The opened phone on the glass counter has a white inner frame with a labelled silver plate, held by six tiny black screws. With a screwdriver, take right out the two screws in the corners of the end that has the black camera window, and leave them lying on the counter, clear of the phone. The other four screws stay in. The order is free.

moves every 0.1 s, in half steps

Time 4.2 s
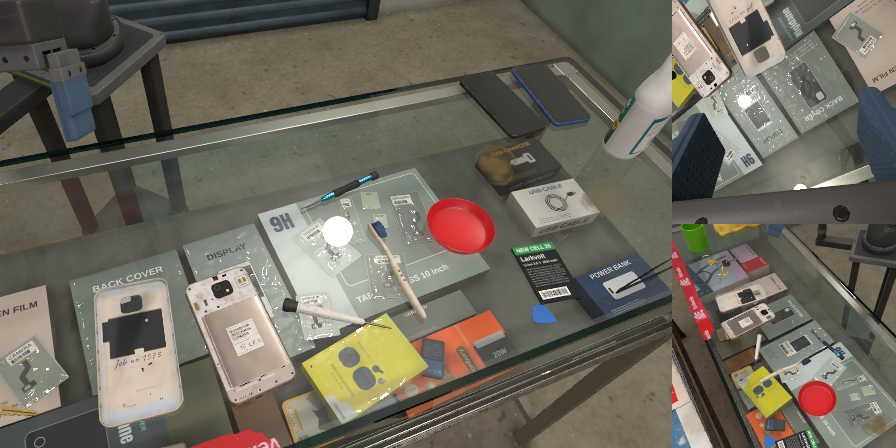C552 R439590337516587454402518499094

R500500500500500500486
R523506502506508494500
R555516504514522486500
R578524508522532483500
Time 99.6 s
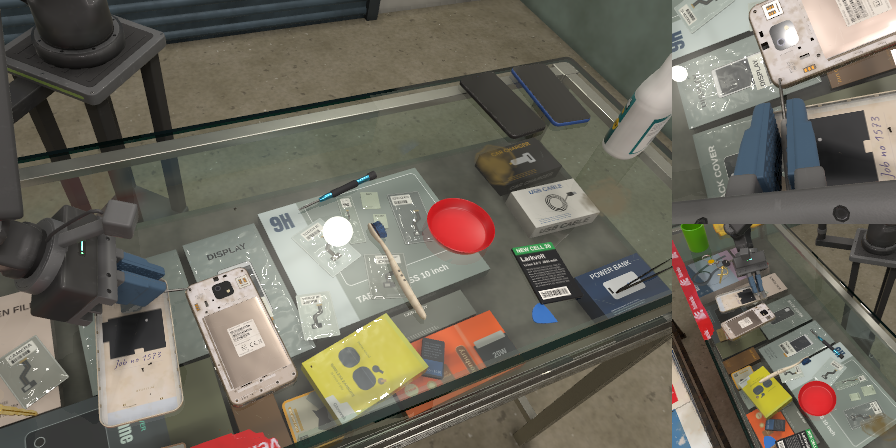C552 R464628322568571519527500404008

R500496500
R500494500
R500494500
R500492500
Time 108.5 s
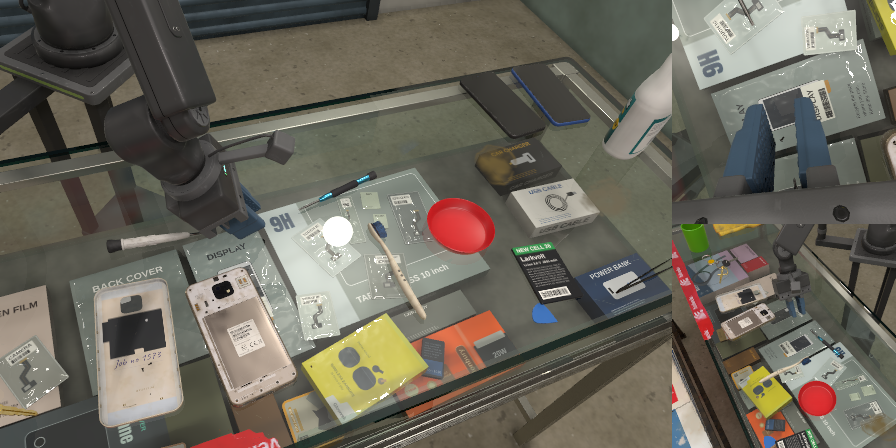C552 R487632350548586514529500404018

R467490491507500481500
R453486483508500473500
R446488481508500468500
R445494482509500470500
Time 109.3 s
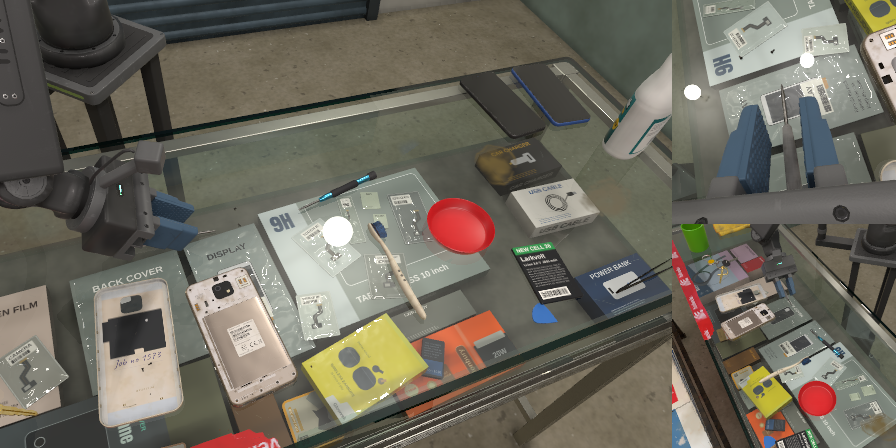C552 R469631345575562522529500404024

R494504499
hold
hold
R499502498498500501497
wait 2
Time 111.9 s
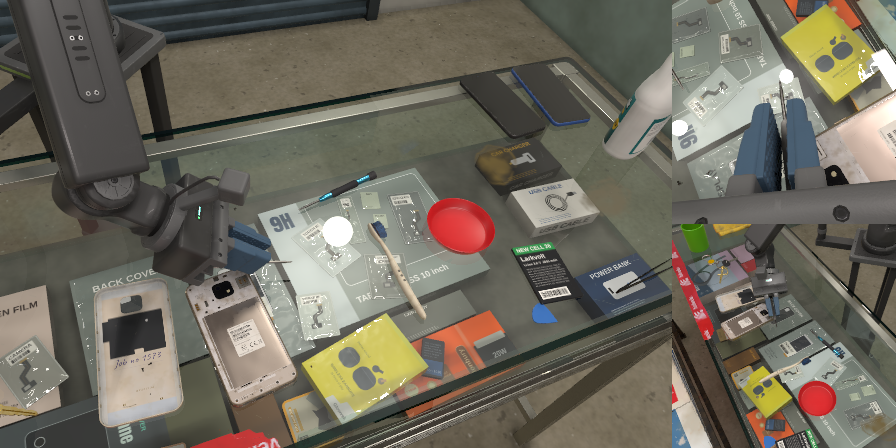C552 R494626332579561506508500400009

R574500463500522500500
R576500463500522500500
R576500463498522501500
R570502465498520501500
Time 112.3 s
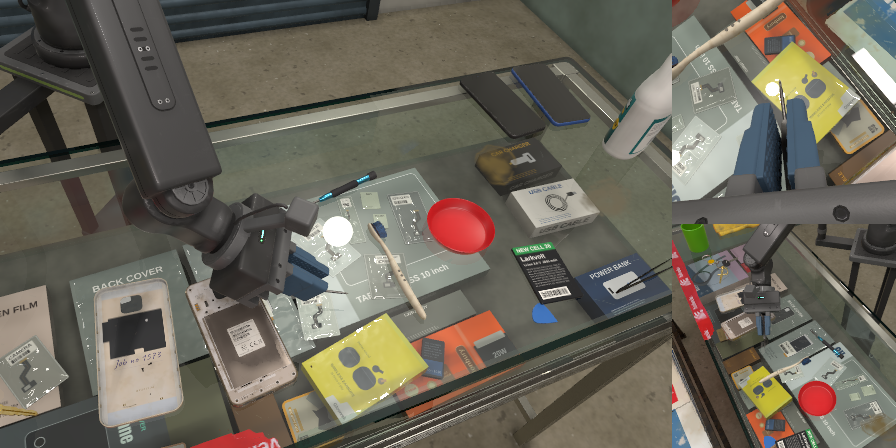C552 R510626324578562494492500400009

R558506471500516500500
R543510478500512500500
R529514486
R516516492
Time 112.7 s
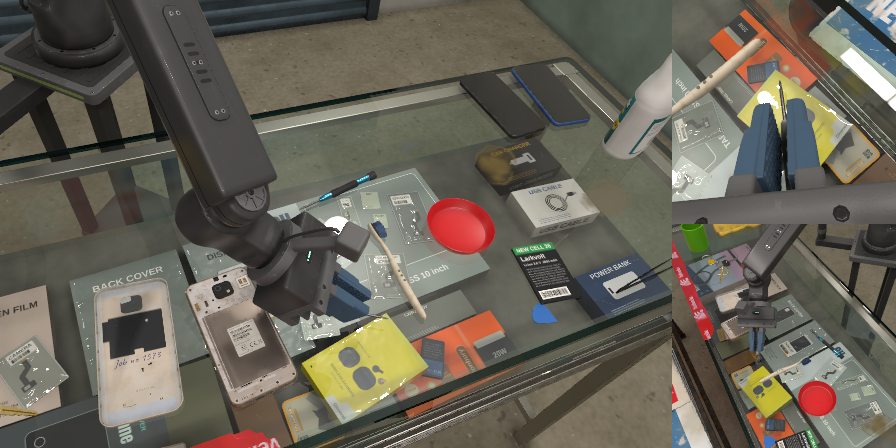C552 R520628319577562487483500401009

R507514496
R502510499
R499506498
R499504498499500498509
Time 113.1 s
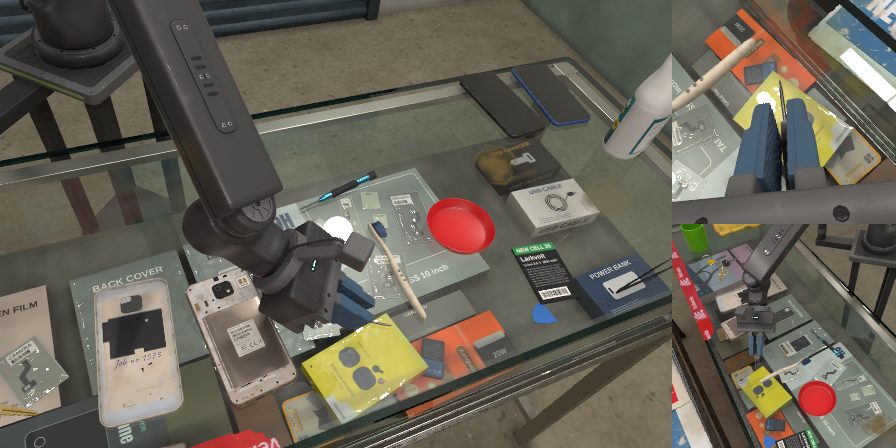C552 R521631319577562487483500401009

hold
R500500500500500500500
hold
hold
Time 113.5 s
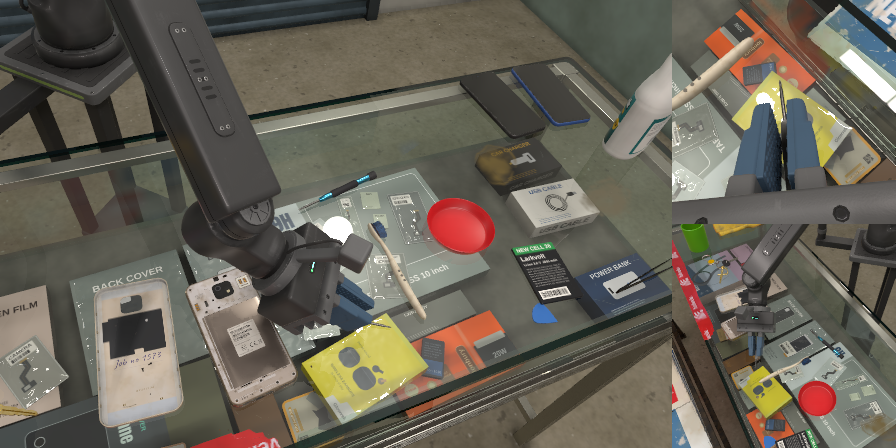C552 R521631318578561487483500401009

hold
hold
hold
hold
hold
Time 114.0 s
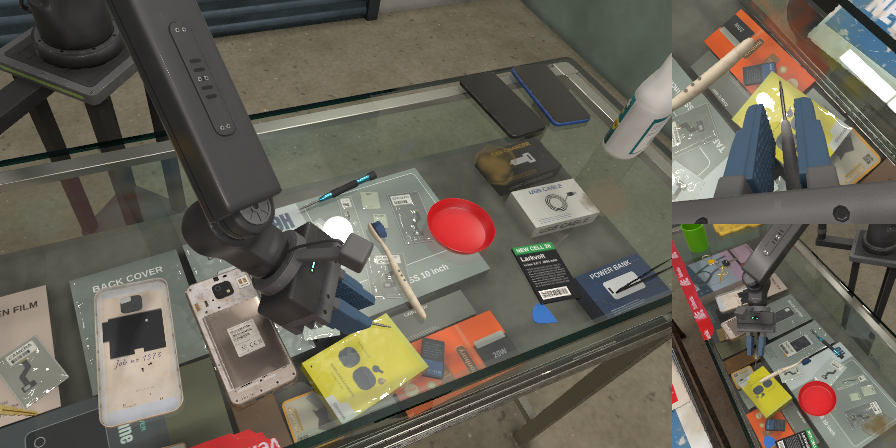C552 R521631318578561487483500401018

R494460506
R488420515501500497522
R481404522499500496500
R476412526499500496500
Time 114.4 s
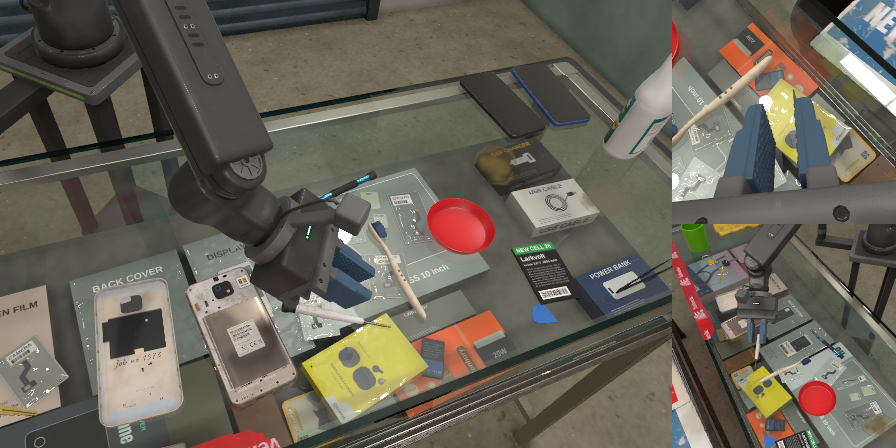C552 R519618321579560486483500401018

R476418526499500496500
R480432523499500496500
R487460516
hold
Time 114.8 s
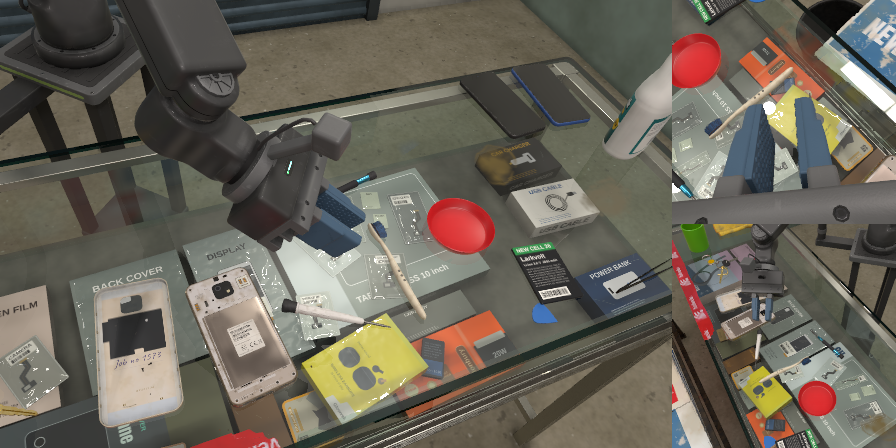C552 R514603326580558486483499401023

R500498500
hold
hold
hold
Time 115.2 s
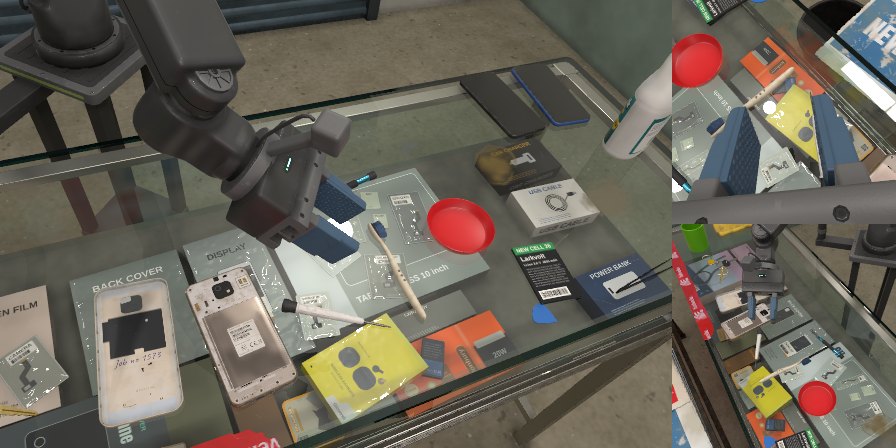C552 R514603326580558486483500401040

hold
hold
hold
hold
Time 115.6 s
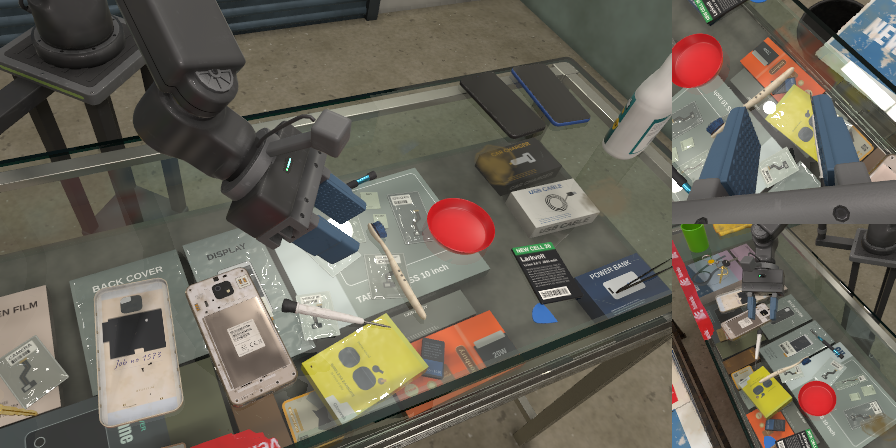C552 R514603326580558486483500401040

hold
hold
hold
hold
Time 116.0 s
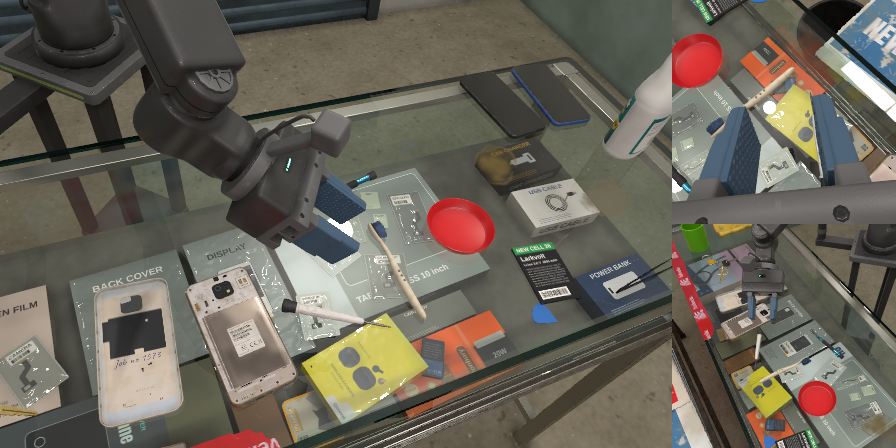C552 R514603326580558486483500401040

done
